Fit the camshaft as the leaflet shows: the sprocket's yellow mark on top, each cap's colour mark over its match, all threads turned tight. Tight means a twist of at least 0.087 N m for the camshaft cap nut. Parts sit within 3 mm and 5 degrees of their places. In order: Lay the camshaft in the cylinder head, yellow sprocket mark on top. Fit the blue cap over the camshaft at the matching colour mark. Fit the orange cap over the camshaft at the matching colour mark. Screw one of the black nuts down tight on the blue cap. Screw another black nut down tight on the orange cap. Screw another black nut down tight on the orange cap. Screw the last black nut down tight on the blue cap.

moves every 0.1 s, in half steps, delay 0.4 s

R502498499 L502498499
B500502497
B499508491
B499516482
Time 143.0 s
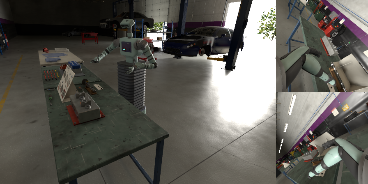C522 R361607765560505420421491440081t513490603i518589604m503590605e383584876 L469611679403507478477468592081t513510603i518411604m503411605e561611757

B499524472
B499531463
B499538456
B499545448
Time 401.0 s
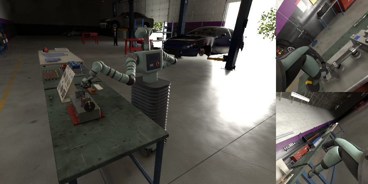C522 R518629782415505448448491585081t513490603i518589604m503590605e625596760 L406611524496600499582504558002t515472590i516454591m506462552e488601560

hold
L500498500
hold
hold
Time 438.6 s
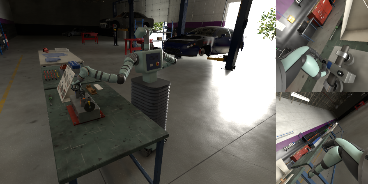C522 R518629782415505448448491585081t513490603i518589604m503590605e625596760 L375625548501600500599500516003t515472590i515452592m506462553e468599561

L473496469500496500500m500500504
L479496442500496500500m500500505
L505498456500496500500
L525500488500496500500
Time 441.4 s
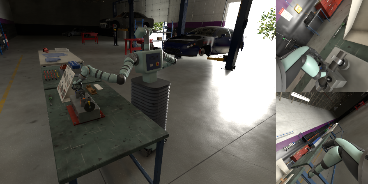C522 R518629782415506448448491585081t513490603i518589604m503590605e625596760 L375625554501600500593499537006t514473590i515447592m505464562e468600561

L521502531500496500500t496495498
L506500559500496500500t499498499
L488496540500496500500t499500500
L477494505500496500500
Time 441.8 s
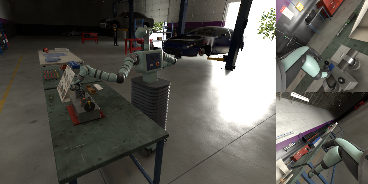C522 R518629783415505448448491585081t513490603i518589604m503590605e625596760 L375625547501600500592499539008t516476592i515447592m505464562e466599561

L482496464500496500500
L497498438500496500500
L516498459500496500500
L527498493500496500500t497494497
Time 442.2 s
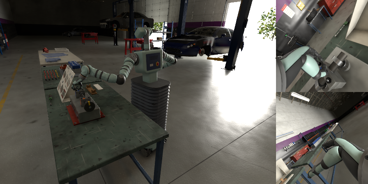C522 R518629782415505448448491585081t513490603i518589604m503590605e625596760 L374625554500600500590500543005t514473590i515447592m505464562e468601562

L518500536500496500500
L502498560500496500500t500499500
L485496538500496500500
L475494502500496500500
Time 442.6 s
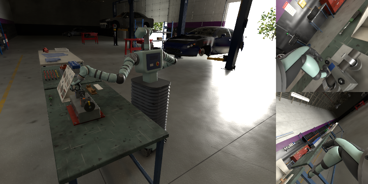C522 R518629782415505448448491585081t513490603i518589604m503590605e625596760 L375625547501600500589499545007t515475591i515447592m505464562e466599562

L485496459500496500500
L501498437500496500500
L521498460500496500500
L533500492498496501500t493495498
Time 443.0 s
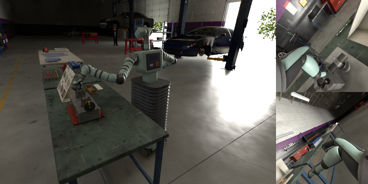C522 R518629782415505448448491585081t513490603i518589604m503590605e625596760 L374625554500600500588500548005t514473591i515447592m505464562e467600562

L518502530501496502500t494494497
L499500557500496500500t498498499
L481496540500496500500
L474496504502496499500t501501500
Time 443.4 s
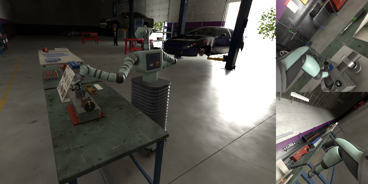C522 R518630783415505448448491585081t513490603i518589604m503590605e625596760 L375625547501600500586500551008t517476592i515447592m505464562e466599562

L488496462500496500500
L505496437500496500500
L523498461500496500500
L530500488500496500500t495494498e522510497
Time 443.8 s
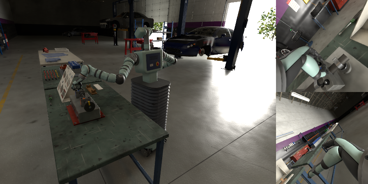C522 R518629782415506448448491585081t513490603i518589604m503590605e625596760 L374625554500600500584500554005t514473590i515447592m505464562e466600562

L516502503500498500500t498496499
L506500504
hold
hold
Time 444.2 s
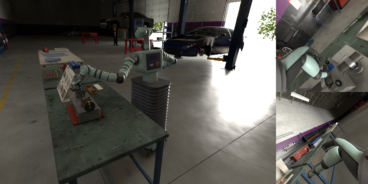C522 R518629782415505448448491585081t513490603i518589604m503590605e625596760 L376625547500600500583500556008t516476591i515447592m505464562e466599561

hold
hold
L496496533500498500500
L488496561500496500500
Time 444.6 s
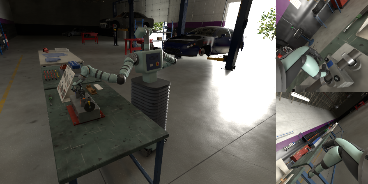C522 R518629782415505448448491585081t513490603i518589604m503590605e625596760 L377625547500600500582500557005t515473590i515447592m505464562e468600561

L480498536500496500500
L478498497500496500500
L490496457500496500500
L510496438500496500500
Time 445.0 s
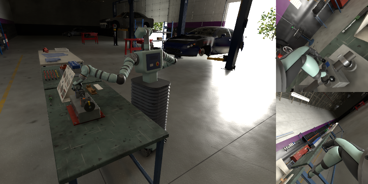C522 R518629782415506448448491585081t513490603i518589604m503590605e625596760 L377625552500600500582500558007t515473590i514444593m505464562e468600562

L524498463500496500500t499499500
L528500497500496500500t495494498
L510500539500496500500
L492498559500496500500t500499499
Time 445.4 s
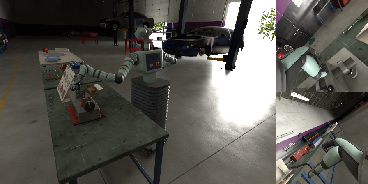C522 R518629782415505448448491585081t513490603i518589604m503590605e625596760 L373625550500600500580499560009t518477592i515447592m505464562e464599562

L477496535500496500500
L476496497500496500500
L493496458500496500500
L514498439500496500500
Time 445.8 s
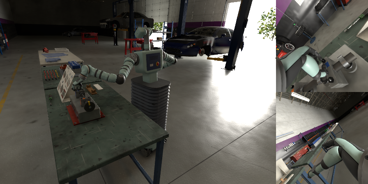C522 R518629782415506448448491585081t513490603i518589604m503590605e625596760 L376625551500600500578500563007t514473591i514444593m505464562e467600562

L528498464
L532500496
L514500531t492495498
L489500556t498498500
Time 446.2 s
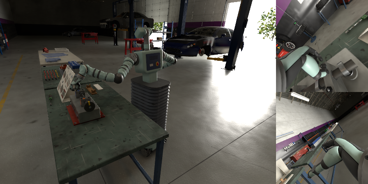C522 R518629782415505448448491585081t513490603i518589604m503590605e625596760 L373625550500600500576499565007t518475591i515447592m505464562e463599563

L476498535
L475498500t501501500
L494496460
L514496439
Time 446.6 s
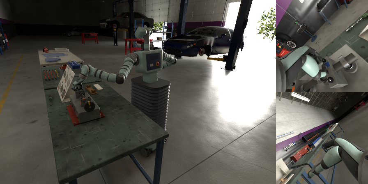C522 R518629782415505448447491585081t513490603i518589604m503590605e625596760 L377625551500600500575500566007t514473590i514444592m505464562e466599562

L528496464
L530500497t495494498
L508502537t497496499
L487500559t499499500
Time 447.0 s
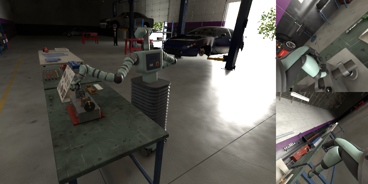C522 R518629783415505448448491585081t513490603i518589604m503590605e625596760 L373625549501600500576499565009t518477591i515447592m505464562e463599563

L476496535
L476496497
L495496458
L514496439
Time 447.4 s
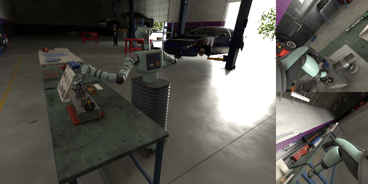C522 R518629782415505448448491585081t513490603i518589604m503590605e625596760 L377625551500600500575500566007t514473590i514445593m505464562e466599562

L526496464
L530500497t495494498
L508502537t498496498
L488500561t500499499
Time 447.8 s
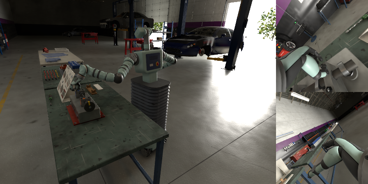C522 R518629782415505448448491585081t513490603i518589604m503590605e625596760 L373625549501600500576499565009t518477592i515447592m505464562e463599562

L476496535
L476496497
L495496458
L514496439
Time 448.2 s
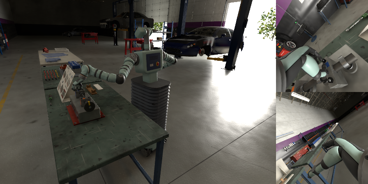C522 R518629782415506448448491585081t513490603i518589604m503590605e625596760 L377625551500600500575500566007t514473590i514445593m505464562e466599562

L526496464
L532500496t493496499
L516502531t491495499
L490500556t497498500e484510509
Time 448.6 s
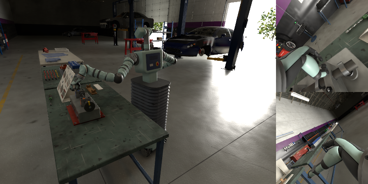C522 R518629782415505448448491585081t513490603i518589604m503590605e625596760 L373625549500600500576499565008t518476591i515447592m505464562e463598562

L476498535t499500500
L473496500t501501500i501506498
L492496461
L514496439i500501500
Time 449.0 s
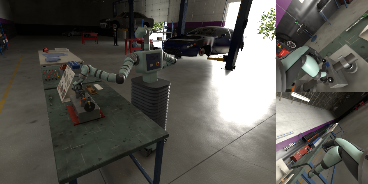C522 R518629782415505448447491585081t513490603i518589604m503590605e625596760 L377625551500600500575500566007t514473590i514444593m505464562e467599561

L528496464
L534500493t495496498
L518502517t494495498
L498500534
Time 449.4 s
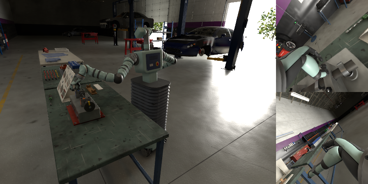C522 R518629783415505448448491585081t513490603i518589604m503590605e625596760 L373625550501600500576499565008t518476591i515448591m505464562e462599563

L489498539t499499500
L484496537
L480496517i501505498
L480496492
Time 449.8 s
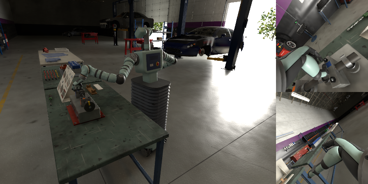C522 R518629782415505448448491585081t513490603i518589604m503590605e625596760 L377625549500600500575500566006t515474590i515448592m505464562e467600562

L493496471
L505496463
L513498462
L516498465
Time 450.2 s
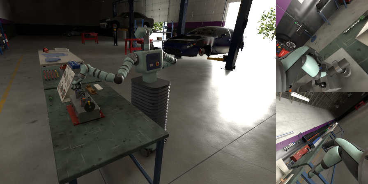C522 R518629782415505448448491585081t513490603i518589604m503590605e625596760 L373625554501600500575500566005t515473590i515447592m505464562e463600563

L525500479
L530502495t493495498
L519500500t494495498
L505498503t498499499
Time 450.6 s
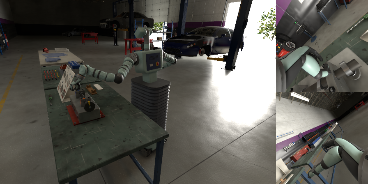C522 R518629783415505448448491585081t513490603i518589604m503590605e625596760 L373625549500600500576500565009t521477592i515448591m505464562e463599563

Lt500500501
hold
Lt501501500
hold
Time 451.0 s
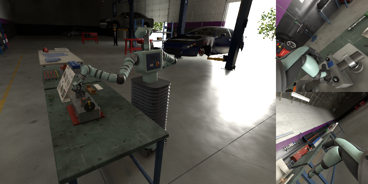C522 R518629782415505448447491585081t513490603i518589604m503590605e625596760 L378625547500600500575500566005t514473590i515448591m505464562e467599561

hold
hold
hold
hold
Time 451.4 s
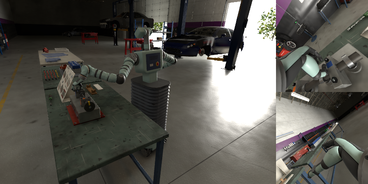C522 R518629782415505448448491585081t513490603i518589604m503590605e625596760 L378625548501600500575500566005t515474591i515448591m505464562e467600561

L493496511500490500500
L485496518501480502500
L489496512
L497498503500496500500
hold
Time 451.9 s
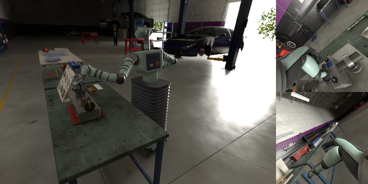C522 R518629782415505448448491585081t513490603i518589604m503590605e625596760 L377625548501600500575499567006t515474590i515448591m505464562e467600562

L502496499
Lt500497500i500502500
L502496499500498500500t500495500i500505500
L502498499500496500500
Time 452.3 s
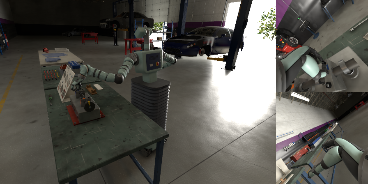C522 R518629782415505448448491585081t513490603i518589604m503590605e625596760 L375625550500600500569500572006t515474590i515448591m505464562e464599562

Lt500502500i501505500
L500496500500502500500t501498498i501504498
Lt502488493i503511492m500500498
L503498501500506500500t503480488i504517487m500500497
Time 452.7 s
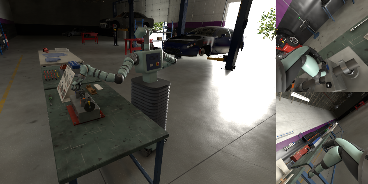C522 R518629782415505448448491585081t513490603i518589604m503590605e625596760 L375625550500600500568500573001t515471590i515451592m505464562e464599562

L503498501500524500500t503482489i504516488
L500498500500544500500t502481488i504517487m500500497
L500498500500554500500t502480486i504519485
L500498500500556500500t502480487i505519485m500500497
